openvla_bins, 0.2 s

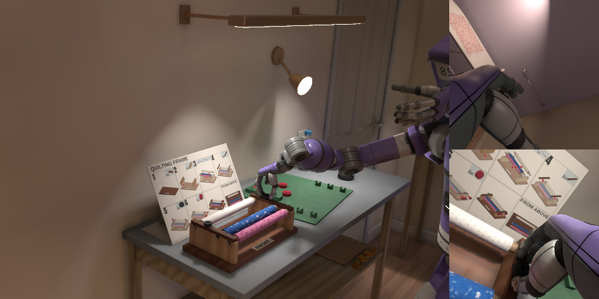R 151 163 1767, -5 95 31, -70 -25 67, 28, tips 15 25 124, 24 69 125, 6 69 125, -10 40 64. L 413 -121 1155, -98 -10 17, 20 -54 82, 96, tips 15 12 123, 21 -106 124, 4 -106 125, -13 -107 122. Base. Camera 805, 4 -95 -30

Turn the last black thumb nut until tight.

128 128 128 132 46 102 76 128 128 128 128 128 128 128 128 128 128 128 129 128 128 128 128 128 128 255 128 128 128 128 128 128 128 128 128 128 128 128 128 128 128
